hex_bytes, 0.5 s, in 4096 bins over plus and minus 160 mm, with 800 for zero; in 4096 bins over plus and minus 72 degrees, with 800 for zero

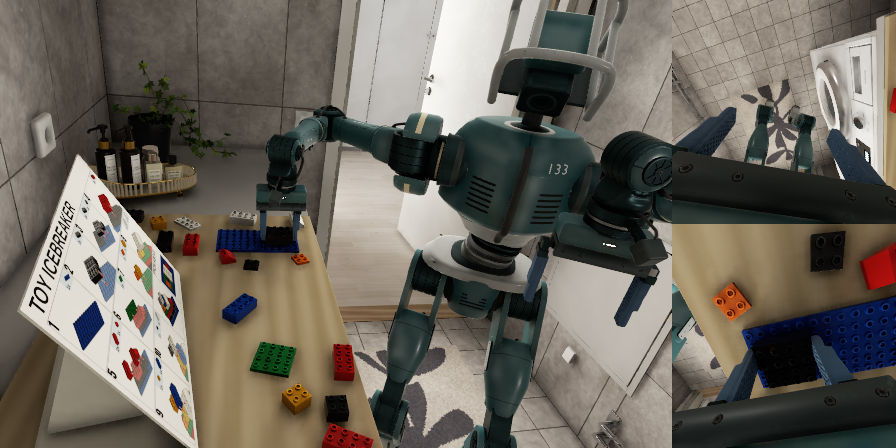R -75 516 928, 1 100 1, -98 1 -18, 62. L 376 340 501, 0 100 0, -95 0 31, 110. Base. Camera 562, 5 45 89, 99 -12 0

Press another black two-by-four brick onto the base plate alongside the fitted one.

7EA80185E800800800829800800800800800800000800800800
